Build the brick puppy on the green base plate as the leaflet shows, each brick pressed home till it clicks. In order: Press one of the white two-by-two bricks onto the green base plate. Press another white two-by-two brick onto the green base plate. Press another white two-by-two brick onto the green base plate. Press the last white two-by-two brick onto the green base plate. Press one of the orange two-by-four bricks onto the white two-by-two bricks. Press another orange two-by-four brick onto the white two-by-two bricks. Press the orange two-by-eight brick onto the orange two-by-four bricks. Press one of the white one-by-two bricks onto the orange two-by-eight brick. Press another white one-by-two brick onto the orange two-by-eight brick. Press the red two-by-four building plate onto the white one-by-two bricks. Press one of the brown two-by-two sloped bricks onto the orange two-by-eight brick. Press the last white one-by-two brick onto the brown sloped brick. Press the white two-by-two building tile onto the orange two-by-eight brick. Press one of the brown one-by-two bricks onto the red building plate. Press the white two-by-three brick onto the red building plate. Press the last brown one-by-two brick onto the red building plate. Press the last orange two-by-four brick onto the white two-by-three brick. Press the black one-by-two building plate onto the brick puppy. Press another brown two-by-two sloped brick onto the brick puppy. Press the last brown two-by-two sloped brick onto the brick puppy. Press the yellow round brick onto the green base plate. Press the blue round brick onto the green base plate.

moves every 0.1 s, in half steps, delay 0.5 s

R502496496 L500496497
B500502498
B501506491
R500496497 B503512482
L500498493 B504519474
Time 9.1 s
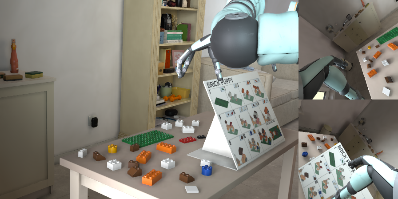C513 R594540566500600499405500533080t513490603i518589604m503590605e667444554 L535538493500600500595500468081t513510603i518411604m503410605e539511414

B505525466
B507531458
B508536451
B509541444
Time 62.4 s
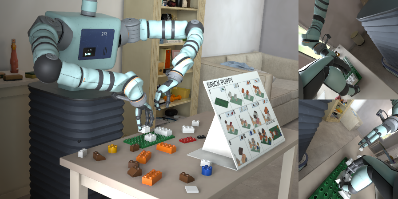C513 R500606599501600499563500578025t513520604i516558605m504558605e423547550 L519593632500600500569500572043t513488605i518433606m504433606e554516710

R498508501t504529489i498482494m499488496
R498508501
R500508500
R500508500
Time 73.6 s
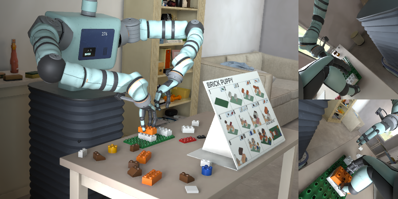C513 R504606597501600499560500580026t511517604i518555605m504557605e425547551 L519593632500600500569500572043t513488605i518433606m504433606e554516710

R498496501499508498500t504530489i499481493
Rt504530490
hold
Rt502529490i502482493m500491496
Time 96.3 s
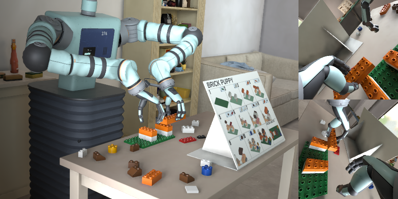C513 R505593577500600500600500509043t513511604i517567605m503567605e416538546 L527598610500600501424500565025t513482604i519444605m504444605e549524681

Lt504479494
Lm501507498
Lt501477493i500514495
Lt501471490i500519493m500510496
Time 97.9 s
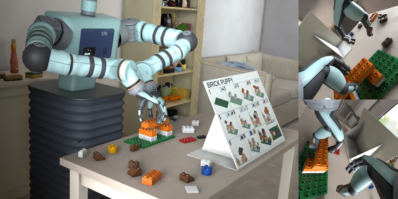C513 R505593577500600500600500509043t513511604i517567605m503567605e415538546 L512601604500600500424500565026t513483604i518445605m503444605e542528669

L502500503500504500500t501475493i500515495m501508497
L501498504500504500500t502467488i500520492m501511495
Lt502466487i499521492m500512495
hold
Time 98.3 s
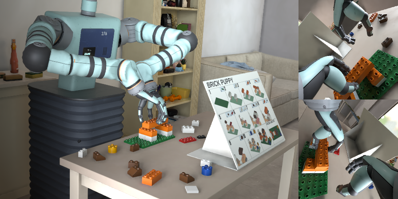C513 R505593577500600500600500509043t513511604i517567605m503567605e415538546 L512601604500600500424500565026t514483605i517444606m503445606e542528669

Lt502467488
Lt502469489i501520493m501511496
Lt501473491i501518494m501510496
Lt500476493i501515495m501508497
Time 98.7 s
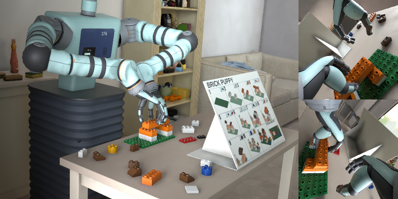C513 R505593577500600500600500509043t513511604i517567605m503567605e415538546 L513601604500600500426500567026t514483605i518444606m504444606e543528670

L500496503499502498500t500481495i499512496m500507497
L500496503499504498500t500483496i500511497m500506498
L500498503499506498500t500484496i500510497
L500498503500506500500t500483496i500511497
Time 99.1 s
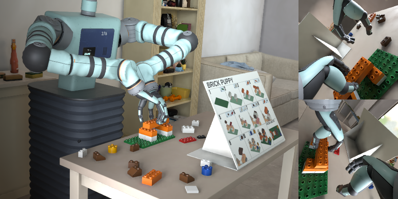C513 R505593577500600500600500509043t513511604i517567605m503567605e415538546 L513601604500600500426500567025t514482605i516444605m503445606e543528670

L500496503500504500500t501478494i500513496m501508497
Lt502470490i499519493m501511496
Lt503466487i499521492m501513495
Lt503465486i499522491
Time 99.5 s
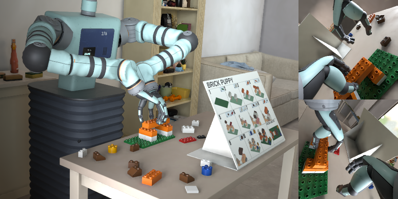C513 R505593577500600500600500509043t513511604i517567605m503567605e415538546 L513601605500600500427500569026t513483605i517444606m503444606e543528671

hold
Lt502467488i500521492
Lt502470490i501519493m500511496
Lt501475493i501516495m500509497
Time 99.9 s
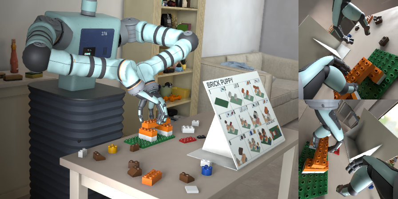C513 R505593577500600500600500509043t513511604i517567605m503567605e415538546 L513601605501600500430501571026t513483605i518444606m504444606e544528671

L498498501500498500500t501479494i501514496m500508497
L498498501499494498500t500481495i500512496m501507497
R500498503 Lt500484496i500510497m501507498
L500498503500496500500
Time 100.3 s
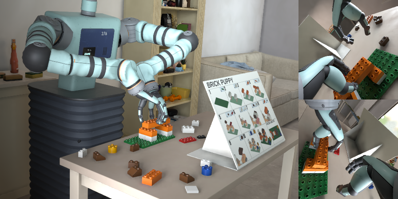C513 R505593577500600500600500509043t513511604i517567605m503567605e415538546 L513601605501600500430501571025t513482605i516444605m504444606e544528671

Lt501479494i500513496m500508497
R500496503 Lt503471491i500518494m500511496
Lt503466487i499521492m500513495
Lt504464486i499522491m500514494
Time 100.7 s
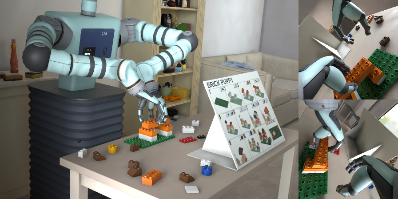C513 R505593577500600500600500509043t513511604i517567605m503567605e415538546 L513601604501600500428501569026t513483605i517444606m503444606e543529671

hold
Lt504466487m500513495
L498496501t503470489i499519493m501512495
L497496502499498498500t503474492i499516495m501510496
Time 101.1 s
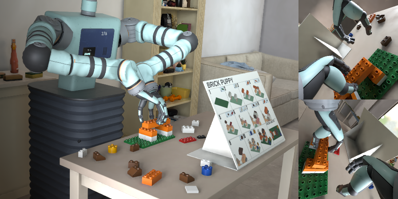C513 R505593577500600500600500509043t513511604i517567605m503567605e416538546 L513601605501600500427501568026t512483604i518445606m504444606e543529671

L497496502500496497500t502478494i499513496m501509497
L498496501502496499500t502480495i500512496m500508497
L498496501500496500500t501483496i499511497m500507497
Lt501484496i499510497
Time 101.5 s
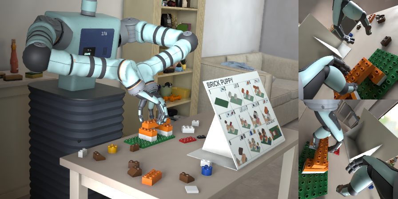C513 R505593577500600500600500509043t513511604i517567605m503567605e416538546 L513601605501600500427501568025t512482604i518445605m503444606e543529671

hold
Lt502477494i500513496m500509497
Lt504467489i500520493m500512496
Lt505462484i499523490m500514494
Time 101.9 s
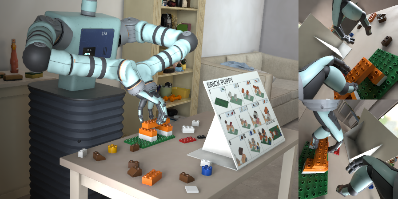C513 R505593577500600500600500509043t513511604i517567605m503567605e416538546 L512601604502600500425502566026t512483605i518444606m504444606e542529669

Li499524490
Lt504465486i500523491
L502498503t502467487i504522492m501512495
L502498503500498500500t499470489i503520493m501510496
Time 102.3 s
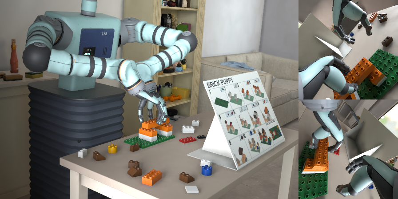C513 R505593577500600500600500509043t513511604i517567605m503567605e416538546 L512601604502600500425502566026t512483604i517444606m504444606e542529669

L501500504t499475492i496515495m501508497
Lt499480495i501512496m501507498
Lt499483496i500510497m501506498
Lt500485497i500509498m500506498
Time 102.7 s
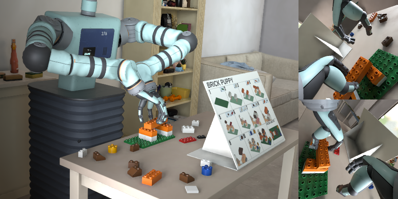C513 R505593577500600500600500509043t513511604i517567605m503567605e416538546 L512601604502600500425502566025t515482605i514444605m502446605e542529669

Lt500486497i500507498
Lt501484497i500509498
Lt502476494i499513496m500508497
Lt503468489i499518493m500511495
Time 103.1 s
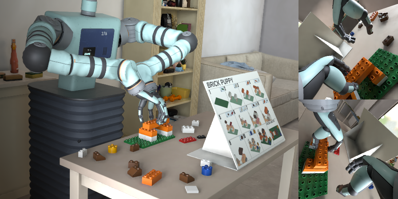C513 R505593577500600500600500509043t513511604i517567605m503567605e416538546 L513602605502600500424502565026t513483605i517444606m504444606e542529669

Li499519492m500512495
Li499519493
L500496500498500501500t503470490m501511496
hold
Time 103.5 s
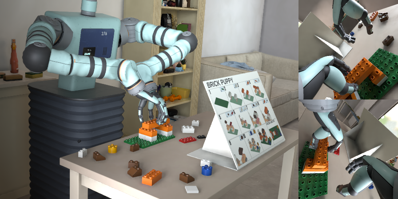C513 R505593577500600500600500509043t513511604i517567605m503567605e416538546 L513602605502600500424502565027t512484605i518444606m503444606e542529669

L498498501t503473491i500516494m501510496
Lt502476493i500514496m500509497
Lt502479494i500512496m500508497
L500498503t502480495
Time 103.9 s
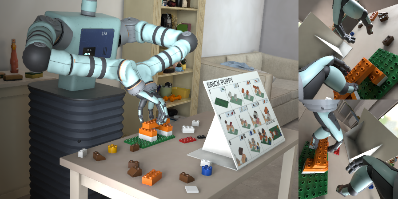C513 R505593577500600500600500509043t513511604i517567605m503567605e416538546 L513602605502600500424502565026t512483605i518445605m503445606e542529669

Lt501482496i500511497m501507498
hold
Lt501481495
Lt502478494i500512496m500508497
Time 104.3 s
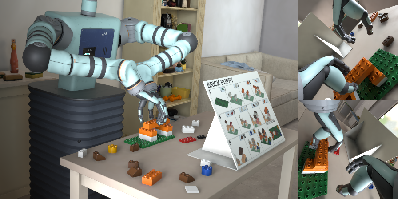C513 R505593577500600500600500509043t513511604i517567605m503567605e416538546 L513602604502600500424502565026t512483605i517445606m503444606e542529670

Lt502474492i500516495m500510496
Lt503471490i500518493m500511495
Lt503469489i499519493m500512495
hold
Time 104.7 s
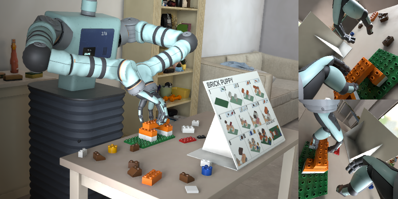C513 R505593577500600500600500509043t513511604i517567605m503567605e416538546 L513602604502600500424502565026t513483605i517444606m504444606e542529670

L497498502500502497500
L497500502t503471490i500518494m501511496
L500502503t502474492i501516495m501510496
L500504503t501477493i501514495m501509496
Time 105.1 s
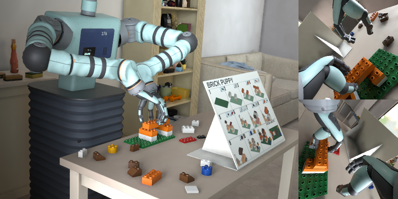C513 R505593577500600500600500509043t513511604i517567605m503567605e416538546 L513602604502600500424502565026t513483605i518445606m504444606e542529670

L500506503t501480495i500513496m500508497
L500510503t500481495i499512496m500507497
L500512503
L500516503t501477494i499514496m501509497
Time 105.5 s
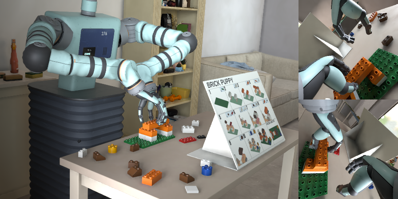C513 R505593577500600500600500509043t513511604i517567605m503567605e416538546 L513602604503600500425502566025t513482605i516444606m503444606e542529669

L500518503t502468489i499520493m501512496
L500522503t504463485i499524490m501514495
L500526503t504462484i500525489
L500528503
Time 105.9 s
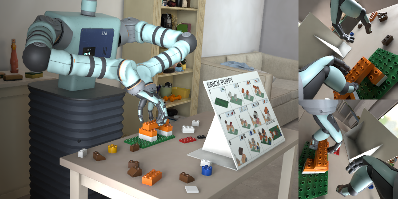C513 R505593578500600500600500509043t513511604i517567605m503567605e416538546 L513603604503600500425503566026t513483605i518444606m503444606e542530669

L497532502i495524490
L500534503
R502500499 L501498502
hold
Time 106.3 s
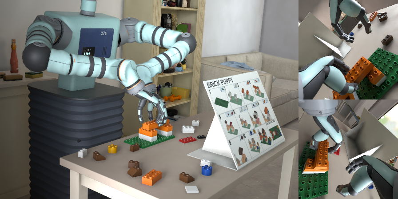C513 R505593578500600500600500509043t513511604i517567605m503567605e416538546 L513603604503600499425503566025t513483604i518445605m504445605e542531669

hold
hold
hold
hold
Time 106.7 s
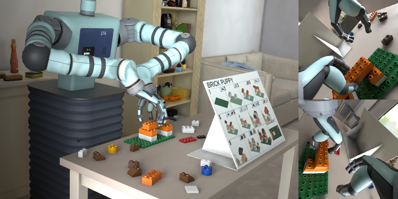C513 R505593578500600500600500509043t513511604i517567605m503567605e416538546 L513603604503600499425503566025t513483604i519445605m504445605e542531669

L497504502500502500500t504468489i496518493m499511496
L497506502t503475493i496513495m499509497
L498508501t502482496i496509497m499506498
L500512503t502485497i498508498
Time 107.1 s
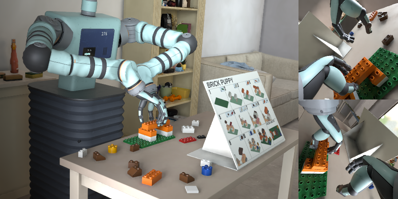C513 R505594577500600500600500509043t513511604i517567605m503567605e416538546 L513603604503600500425502566025t513483604i521446605m505445605e542531669

L500516503t503486498i499507498m500505498
R501498502 L500520503t503482496i499509497m500506498
L501522504t503473492i499516494m500509497
L501522504t505462485i499523490m501513495
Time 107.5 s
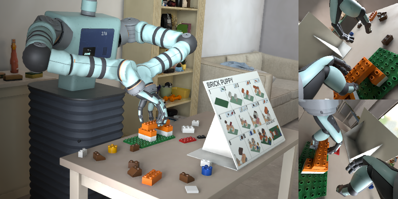C513 R505594577500600500600500509043t513511604i517567605m503567605e416538546 L513603604503600500425502566026t513483604i520446605m504445606e542531669

L501524504t505461484
L501526504i500523490m501513495
L501528504
hold
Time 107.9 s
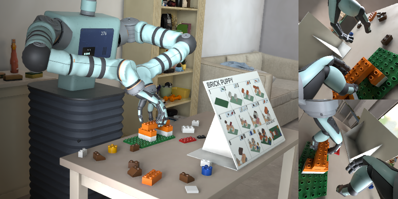C513 R505593578500600500600500509043t513511604i517567605m503567605e416538546 L513604604503600500425502566026t512484604i518446605m503445605e542532669

hold
hold
Rt500498501i500503501m500497499
Rt500491501i499510501m500483490
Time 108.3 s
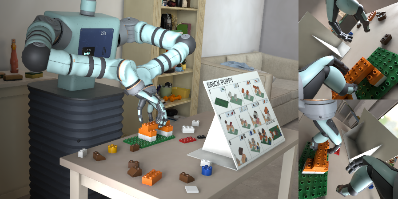C513 R505593578500600500600500509043t513511604i517567605m503567605e416538546 L512605604503600500425503567025t511483604i514446604m504445604e542532669

Rt500484500i497516500m501472474
Rt500481498i496516498m502474466
Ri496513498m502485471
Ri498507498
Rm500498493
Rm500500495
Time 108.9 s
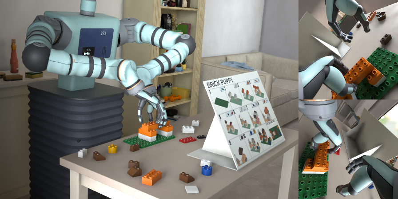C513 R505593578500600500600500509045t513509605i517571606m503562603e416538546 L512605604503600500425503567025t510483604i513446604m504445604e542532669

hold
Rm500501497 Lt506462485i503522491
Rt500501501i500498501 Lt506465487m500512496
R495496496500496500500t500508502i500491502 L501518504t502482496i501510497m500506498
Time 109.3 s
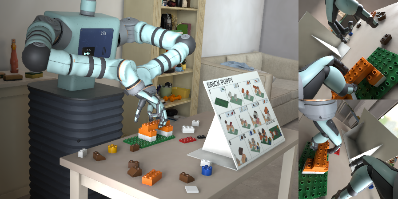C513 R505593578500600500600500509058t512491603i513588604m505536568e416538546 L512605604503600500425502567025t510483604i514446604m504445604e542532669

R480490489500492500500t500516503i500483503m500500498 L496504501t499500500i496501500m500501500
R461486479500484500500t501504501i500492502m500500499 L494498499t498501500i495499500m500499500
R443484471500472500500t501514502i501483501m500500498 Lt499501500i498499500m500499500
R428486467501460502500t500496499i500506499m500500501 L495486503t500501500i499498500m500498500
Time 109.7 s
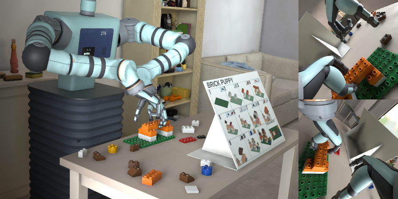C513 R505593578500600500600500509060t512490603i513589604m505536563e416538546 L512605604503600500425502567025t510483604i515446604m504445604e542532669

R418490463501452502500t500502500i500498500 L496468505t500502500i499496500m500496500
R412496459501446502500t500512500i500490500m500500498 L511448509t502506500i500489500m500489500
R413504456501442502500t500496499i500506499m500500501 L531434517498502501500t502505500i501489500e523446533
R416510456500442500500 L557442529500504503500t502502500e532452560
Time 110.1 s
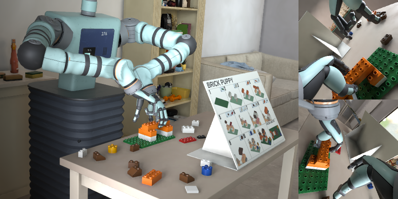C513 R501592575500600500599500516044t512500606i513576606m505536561e410535545 L513604603503600500425502566029t510486604i515445605m503445604e542532669

R417516458500442500500m500500502 L580462541501506504500i503496500m500496500e538470586
R419522461501444502500 L584486544t501499500
R426526464501450502500 L574506539501504502500
R435528467501458502500 L554516528
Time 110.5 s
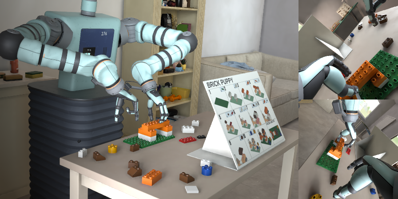C513 R483590566500600500587500549039t513503606i513573607m505536562e394528544 L513598604503600500425502566035t510488604i514441605m503440604e543528670

R447528473500468503500 L533518519500502500500
R460524482500478503500 L517512510
R472520488498486501500 L506504505
R484512494498492501500
